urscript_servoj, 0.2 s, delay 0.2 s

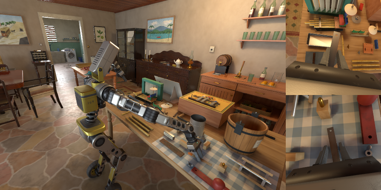R joints 67 78 -99 55 -112 48 78, 359 -754 16, 8 -54 -84, -99 -14 0, 36. L joints 85 52 -52 127 -101 103 56, 422 181 322, 53 -12 -84, -21 -98 0, 23. Torso joints 384. Base. Camera -368 -968 729, 62 68 -39, 74 -67 2
servoj([1.1617, 1.3615, -1.7238, 0.9584, -1.9575, 0.8317, 1.3585]) # right
rq_move(172) # right
servoj([1.4807, 0.9035, -0.9010, 2.2187, -1.7645, 1.7905, 0.9756]) # left
rq_move(202) # left
set_torso([0.384])
set_base([0.000, 0.000, 0.0000])

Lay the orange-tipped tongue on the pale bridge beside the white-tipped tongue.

servoj([1.1861, 1.3870, -1.7110, 0.9938, -1.9737, 0.8622, 1.3542]) # right
rq_move(255) # right
servoj([1.4811, 0.9051, -0.8995, 2.2197, -1.7628, 1.7908, 0.9756]) # left
rq_move(255) # left
set_base([0.000, 0.000, -0.0003])
